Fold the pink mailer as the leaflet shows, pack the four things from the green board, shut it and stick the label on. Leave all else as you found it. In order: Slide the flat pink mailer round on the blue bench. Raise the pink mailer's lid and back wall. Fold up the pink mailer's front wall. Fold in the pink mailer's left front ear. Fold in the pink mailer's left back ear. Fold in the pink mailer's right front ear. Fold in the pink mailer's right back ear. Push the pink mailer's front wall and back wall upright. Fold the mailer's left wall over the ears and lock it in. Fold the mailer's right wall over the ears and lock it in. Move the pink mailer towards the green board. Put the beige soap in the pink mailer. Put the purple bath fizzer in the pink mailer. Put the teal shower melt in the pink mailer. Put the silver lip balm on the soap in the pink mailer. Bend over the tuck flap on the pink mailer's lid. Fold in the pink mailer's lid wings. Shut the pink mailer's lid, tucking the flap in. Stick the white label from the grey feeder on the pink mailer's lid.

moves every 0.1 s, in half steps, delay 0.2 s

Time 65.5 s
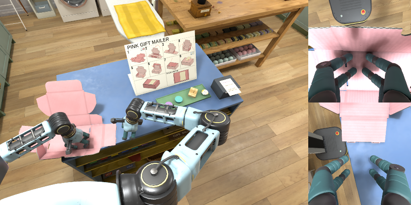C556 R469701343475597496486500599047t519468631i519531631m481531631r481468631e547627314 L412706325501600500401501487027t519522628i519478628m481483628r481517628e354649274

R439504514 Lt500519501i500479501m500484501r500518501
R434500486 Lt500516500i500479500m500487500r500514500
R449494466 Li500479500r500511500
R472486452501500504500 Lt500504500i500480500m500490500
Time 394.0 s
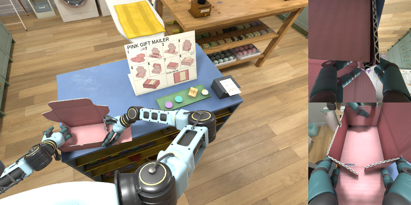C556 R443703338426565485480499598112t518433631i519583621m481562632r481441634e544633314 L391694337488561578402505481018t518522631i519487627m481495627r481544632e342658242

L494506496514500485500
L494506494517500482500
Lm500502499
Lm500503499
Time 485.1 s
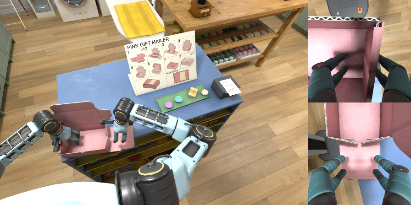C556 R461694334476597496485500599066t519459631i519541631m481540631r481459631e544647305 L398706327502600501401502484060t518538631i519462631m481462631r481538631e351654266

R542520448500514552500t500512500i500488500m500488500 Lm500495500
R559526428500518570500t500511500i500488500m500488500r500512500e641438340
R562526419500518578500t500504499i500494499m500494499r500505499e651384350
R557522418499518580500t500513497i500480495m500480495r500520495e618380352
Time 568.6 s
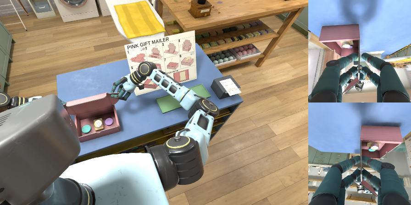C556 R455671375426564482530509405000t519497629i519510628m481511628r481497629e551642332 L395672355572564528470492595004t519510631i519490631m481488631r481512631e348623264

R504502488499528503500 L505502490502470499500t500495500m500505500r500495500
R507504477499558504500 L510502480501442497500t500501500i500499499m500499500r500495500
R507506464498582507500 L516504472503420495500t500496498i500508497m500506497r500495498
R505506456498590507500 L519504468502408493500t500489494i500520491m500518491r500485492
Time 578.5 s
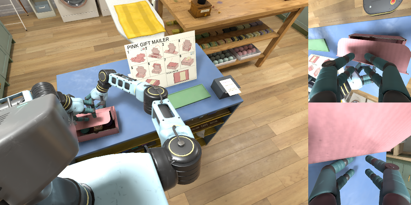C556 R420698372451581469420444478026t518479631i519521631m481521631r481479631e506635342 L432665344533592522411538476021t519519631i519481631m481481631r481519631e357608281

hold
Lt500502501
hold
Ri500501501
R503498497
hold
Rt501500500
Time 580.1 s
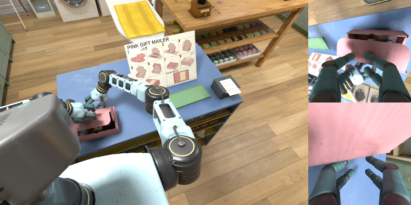C556 R421698372451581469420443478026t519479631i519521631m481521631r481479631e506635342 L432666342528589537408536484020t519517630i519481631m481481631r481519631e355608278

L502518487546500512500t500506502
L504518488544500513500e492528490
L505520490539500510500t500507502e498532494
Rt499500500i500500501 L504522492532500508500e499530496
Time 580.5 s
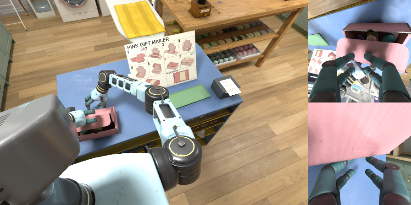C556 R421698372451581469420444478026t519479630i519521631m481521631r481479631e506635342 L432668340522579558405531493019t519517631i519481631m481481631r481519631e352612275

Rm500498499r500501499 L503528497523500505500t500508502
Rt500503499i500494499m500492498r500507498 L501532502509500501500t500507501
Rt500507498i500488496m500487496r500512496 L499534504497500499500t500508501
Rt501508498i500487495m500487496r500513496 L497536505496500499500
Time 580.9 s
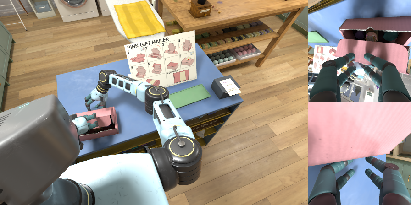C556 R421698372451581470420443479026t518479630i519521631m481521631r481480631e506635342 L432671339519571568404529497020t519518631i519481631m481481631r481519631e352615275

R503500495500500500500t500506499i500490497m500494498r500506498 L500536500503500501500
Rt500502501i500495499m500501501r500499501 L502536493514500504500
Rt500499501i500498500m500506502r500494502 L504536488523500507500
Rt500498501i500499500m500507502r500493502 L504532486528500508500r500503502
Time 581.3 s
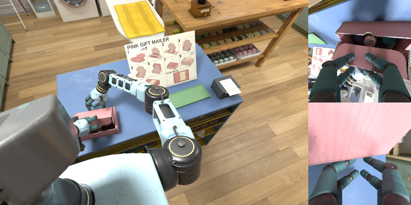C556 R420698372450581470420443479015t518485629i519516630m481509627r481491627e506635342 L432676339519572567404529497023t519520631i519481631m481481631r481517630e353618275

Rt500497501i500500501m500506502r500494502 L504530486528500508500r500504502
Ri500501500m500505501r500495501 L504522488518500505500t499504502
Ri500502500 L503516491507500502500r500505502
Rt500497500i500502500 L504510492493500498500t499503501
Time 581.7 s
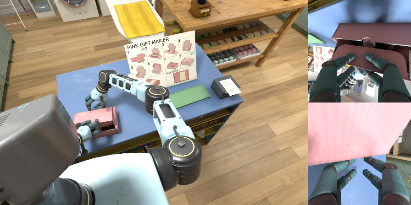C556 R421698372450581470420443479018t518483630i519517630m481516630r481484630e506635342 L433681337517562577403525500024t519521631i519481631m481481631r481517631e354626274

Rm500502501r500498501 L503506495479500494500t499502501r500505502
L501502496467500490500t499500500r500505501e497462509
L499498498456500487500r500505501
Ri500501501m500501500 L499496498451500486500t499498499r500506501
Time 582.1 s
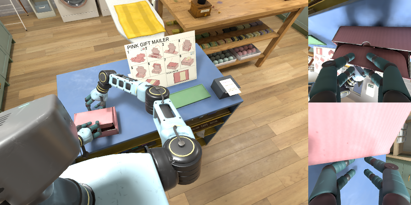C556 R421698372450581469420443479021t518482630i519518630m481519631r481481631e506635342 L433682336518567572404527498026t519523633i519481631m481481631r481518631e354625274

L502496499449500485500
Rt500499501 L503496497453500486500t499497499
Ri500501500 L504496499457500485500r500506501
L502498499462500487500t499498499
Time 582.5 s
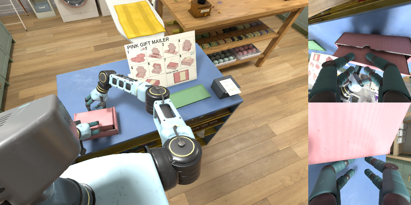C556 R421698372450581469420443479023t518480630i519519631m481520631r481481631e506635342 L433682335523582553406533491024t519521632i519481631m481481631r481519631e353617276

Rt500499500i500502500m500501500r500498500 L501502497465500488500
Ri500501500 L501506497465500488500t501499500
L501512496463502489500r500503501
Rm500501500 L501516497461502490500r500502501
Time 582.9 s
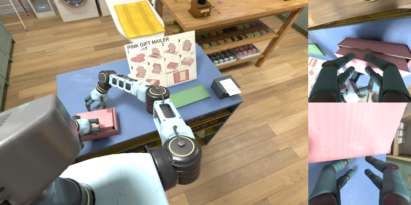C556 R421698371451581469420443479025t518479631i519521631m481520631r481479631e507635342 L434683335529589536408536484022t518519631i519481631m481481631r481521631e354614277

L503520497463500489500
L504522499467500490500r500501501e514508518
L503524497474500492500r500501500
L503522497484500495500r500500499
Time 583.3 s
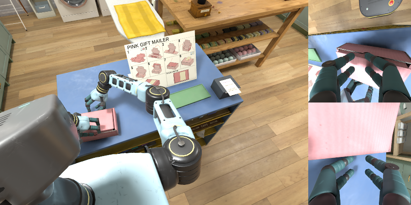C556 R421698371451581469420444479026t518479631i519521631m481521631r481479631e507635342 L434685334533592519410537478021t519519631i519481631m481481631r481521632e356615279

L503520497r500500499
L501514497
L501510497r500500501
hold
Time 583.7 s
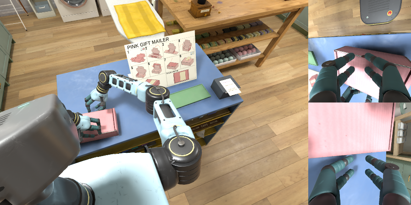C556 R421698371451581469420444479026t518479631i519521631m481521631r481479631e507635342 L434689334536593511411537474021t519519631i519481631m481481631r481520630e357616281

hold
L502502499
hold
Lr500503502
Lr500504502
R503496501t500505500i500496500m500496500r500505500 L502498499t500502500i500498500m500498500r500507502
R504488513 L499476496
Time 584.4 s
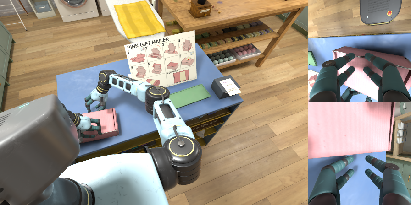C556 R421698371451581469420444479026t518479631i519521631m481521631r481479631e507635342 L434689334536593511411537474021t519519631i519481631m481481631r481517631e357616281

R513476525502502499500t500505500i500496500m500496500 L498452492502498499500i500498500r500508502
R535464531510504499500t500505500i500496500m500496500r500505500 L493434492506488498500r500506501
R562454528518508496500t500505500i500496500m500496500r500505500 L489428493512476498500r500500499
R587444522524510496500t500505500i500496500m500496500 L487430498520456498500r500498499
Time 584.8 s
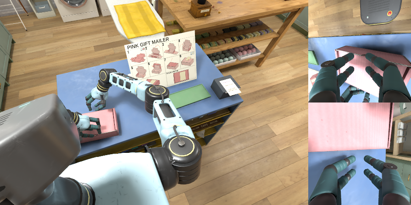C556 R422696374451581470420444479017t518484631i519517631m481517631r481483631e506634342 L434685333536593511411538474025t519521631i519480631m481479632r481523632e357615281

R602438517528512495500t500505500i500496500m500496500r500505500e635460515 L484434503528440497500r500497499
R609436511532514494500t500505500i500496500m500496500r500505500e637452506 L484440508533428498500
R608438502533514491500t500505500i500496500m500496500r500505500e631450495 L482444510537424496500
R603440479534512489500t500505500i500496500m500496500r500505500e623452485 L481448513539422496500
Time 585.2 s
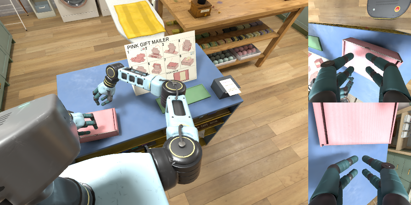C556 R434688378451586483418448476006t518490631i519513631m481513631r481488631e521630345 L431675334532590529419542458025t519521631i519479631m481479632r481522632e353611275

R595442456534510487500i500496500m500496500r500505500e613452478 L478452516539422496500
R587446431535508484500i500496500m500496500r500504500 L477458518538420494500
R577450420534506482500i500499500m500499500r500501500 L473464521539420496500
R564458426530500484500t500507497i500491496m500492496r500509496 L470472525541420495500e532520546
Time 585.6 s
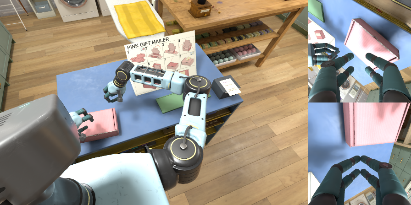C556 R451678375456590506413459473000t518495631i519509631m481508631r481494631e546621342 L427666337513580558445554437025t519521631i519479631m481479632r481522631e351610273

R550468441527492485500t500505498i500495498m500495498r500505498 L465480528541418495500
R539476458522482484500t500505498i500493497m500494497r500507497 L462486531541416497500
R531480467520470483500t500503499i500495498m500496499r500504498 L457492535543414496500
R527482474519456481500 L454500538543412496500
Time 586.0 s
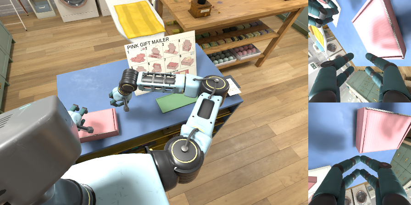C556 R460673366463591518411470467000t518496631i519508631m481508631r481495631e554617339 L422663341490568572471567432025t519521631i519479631m481479632r481522631e355613278

R526484477518444477500 L452504541543410496500e575550562
R523486482517430475500 L456510538541412497500e578550557
R521488487518418473500m500496498 L459514536539416498500e576536553
R518490492518410471500 L464520531535424499500e580490558
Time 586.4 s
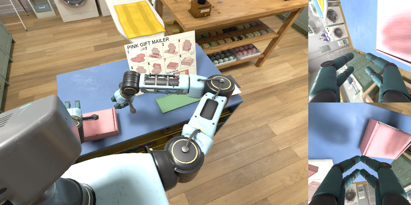C556 R465670362468593520421485441000t518496631i519508631m481508631r481495631e557614337 L413662348453551572506583445025t519521631i519479631m481479632r481522631e366621290

R517492494515408470500t500503498i500496498 L466522530534430500500e588452562
R514492498514410472500 L466526530534428500500e596434561
R512492498512414473500t500502498 L466524530535430499500e599448552
R510492499513418475500 L473518521527446498500e576472534
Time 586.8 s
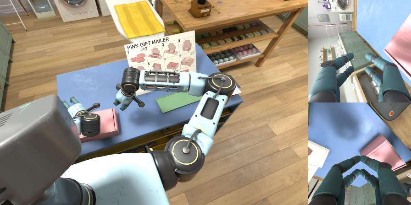C556 R467669361474595515451500413000t518496631i519509631m481508631r481495631e557613338 L408665353430541559523591464025t519521631i519479631m481479632r481522631e375621296

R510492497513422475500r500504498 L485508511518468498500e541486516
R508494498513422477500 L492502501508486498500
R507494496511426477500
R506494498509446482500
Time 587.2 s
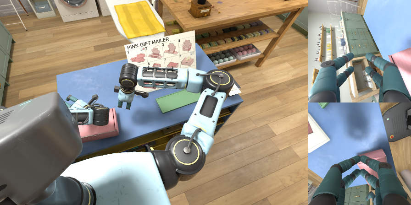C556 R470668361481598511493510401000t518495630i519508631m481508631r481495631e555611339 L404668356416534542530594484025t519521631i519479631m481479632r481522631e388614303

R503496497505468490500
Rm500497498
hold
R499500498
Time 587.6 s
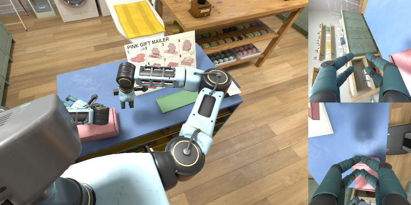C556 R471668361487598511523514404000t518495630i519508631m481508631r481495631e553610340 L403668356416534542531594485025t519521631i519479631m481479632r481522631e389614303

Rr500503498
Ri500497498
hold
L497500497
R497498497t500502499
Rm500497499
L497500497
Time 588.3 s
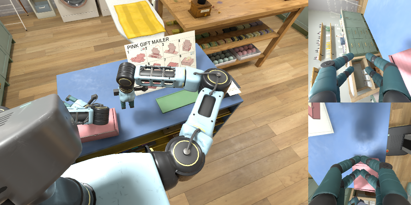C556 R471668361487598511523514404000t518496630i519509630m481508630r481495630e553610340 L403668356416534542531594485025t519521631i519479631m481479632r481522631e388614303

hold
hold
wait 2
B498494495
B496485486
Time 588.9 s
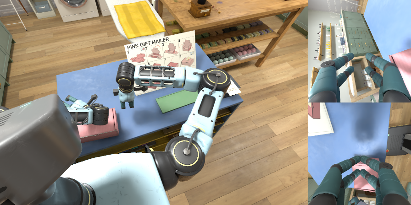C556 R470668361487598511523514404000t518495630i519509630m481508630r481495630e553610340 L403668356416534542531594485025t519521631i519479631m481479632r481522631e388614303

B492473475
R510500499 B489462466
B485452459
Ri500497499 B483446453
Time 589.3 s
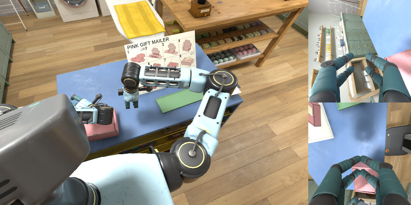C556 R482668361488599512519514403000t518495630i519509630m481508630r481495630e569610336 L415668359418535546531594484025t519521631i519479631m481479632r481522631e402614308

B481441448
B481439445
B480439445
B481442447
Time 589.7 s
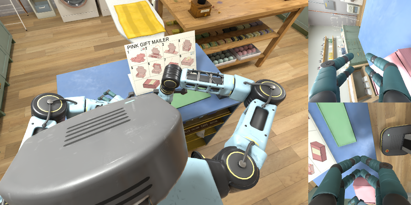C556 R523668359489599513505514401000t518496630i519509630m481508630r481495630e606610321 L456668367425534556528594480025t519521631i519479631m481479632r481522631e437614318

B483446451
B485452457
B488461465
Rm500496499 B491471475
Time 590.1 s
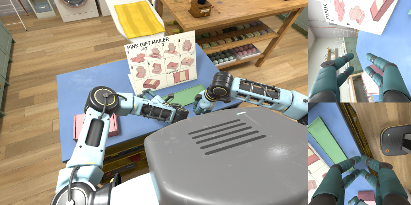C556 R561668352490598515492514401000t518496630i519509630m481508630r481495630e632610307 L495668368433534566524594476025t519521631i519479631m481479632r481522631e464614323

Rr500504499 B495483485
B499492492
B505492490
B512483480
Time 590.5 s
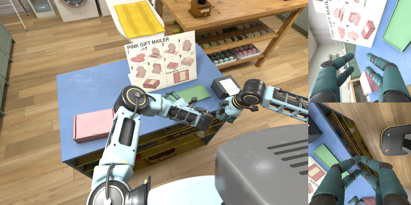C556 R583668345491598515484514402000t518496630i519509630m481508630r481495630e650610295 L519668366438534571522594474025t519521631i519479631m481479632r481522631e484614324

B520470467
B526459455
B530450447
B532445441
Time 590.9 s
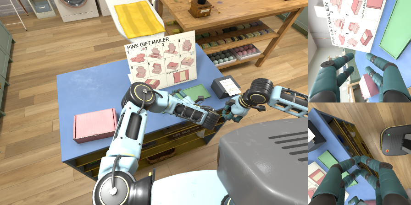C556 R597667347494599516478514404000t518496630i519509630m481508630r481495631e666610291 L534668373444535575521594473025t519521631i519479631m481479632r481522631e503614334

B534442438
B533443438
B531447442
B528454449
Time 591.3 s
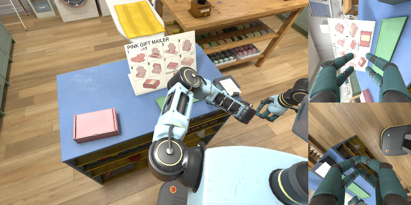C556 R640668347496599517461514409000t518496630i519509630m481508630r481495631e698610280 L583668383457534583516594470025t519521631i519479631m481479632r481522631e545614351

B523463459
B517474471
B509486484
hold
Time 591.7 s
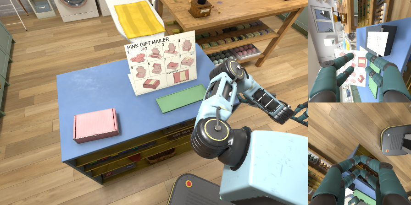C556 R674668342497598517449514415000t518496630i519509630m481508630r481495631e718610269 L622668385468534589511594468025t519521631i519479631m481479632r481522631e575614358

Rm500497499
R496498499
Rr500503498
hold
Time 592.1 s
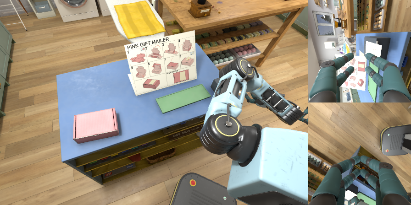C556 R676667341499598517448514416000t518496630i519509630m481508631r481495631e720610268 L625668385470534589511594468025t519521631i519479631m481479632r481522631e577614358

hold
hold
hold
L494526500507500502500
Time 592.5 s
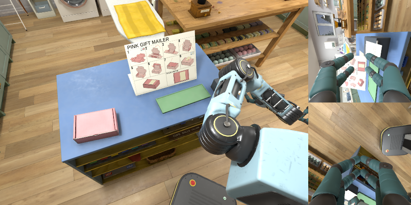C556 R677668341498598517448514416000t518496630i519509630m481508631r481495630e720610268 L626668385470534589511594468025t519521631i519479631m481479632r481522631e577614358

L494556500512500504500
L494582500517500507500
L493590498519500506500
Rr500504499 L491594499521500506500e534570463
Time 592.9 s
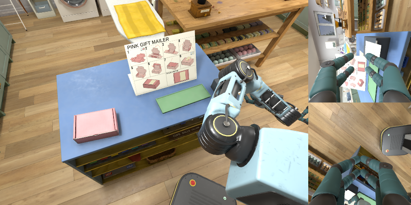C556 R677668341498598517448514416000t518496630i519509630m481508631r481495630e720610268 L625671385470532590510595470025t519521631i519479631m481479632r481522631e578616357

L489588499519500506500
L488566508516500503500
L487540519509500503500
L487520530507500502500
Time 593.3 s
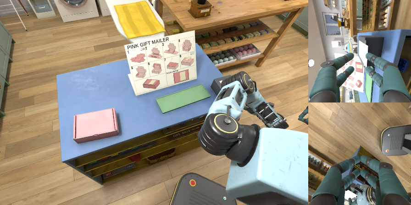C556 R677668341498598517448514416000t518496630i519509630m481508631r481495630e720610268 L624685386468521592507598480025t519521631i519479631m481479632r481522631e583627352

L486510534
L484506535504500501500
L483502533
L487502525
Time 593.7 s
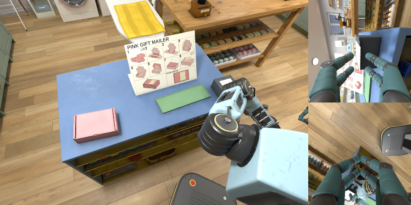C556 R677668341498598517448514416000t518496630i519509630m481508631r481495631e720610268 L623690389468516593505599485025t519521631i519479631m481479632r481522631e584631351

hold
hold
Ri500496499
hold
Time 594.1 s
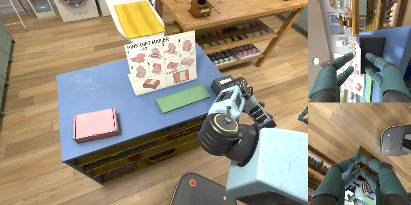C556 R677668341498598517448514416000t518496630i519509630m481508631r481495631e720610268 L621691394467514593505599487025t519521631i519479631m481479632r481522631e583632351

hold
Lt500495500i500506500m500506500r500494500
hold
Lt500495500m500506500r500494500
Lt500495500i500506500m500506500r500494500
Lt500495500i500506500m500506500r500494500
